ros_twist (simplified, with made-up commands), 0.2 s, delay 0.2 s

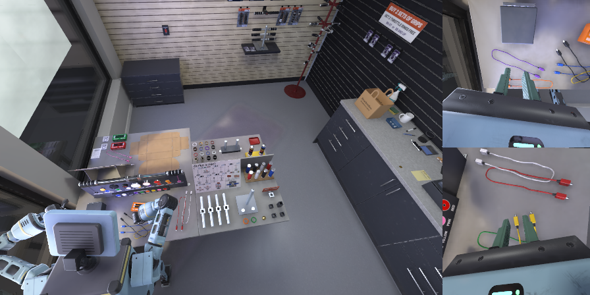R 393 -231 88, 22 -57 -79, -93 -37 1, 27. L 411 317 246, 8 -2 -100, -19 -98 0, 26. Base. Camera -70 -601 1642, 56 -11 -82, -15 -99 3

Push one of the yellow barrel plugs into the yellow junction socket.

right_twist: {linear: {x: 0.019, y: -0.006, z: -0.127}, angular: {x: 0.00, y: 0.00, z: 0.00}}
right_gripper: {position: 0.027}
left_twist: {linear: {x: 0.000, y: 0.000, z: 0.000}, angular: {x: 0.00, y: 0.00, z: 0.00}}
left_gripper: {position: 0.026}
cmd_vel: {linear: {x: 0.000, y: 0.000}, angular: {z: 0.00}}
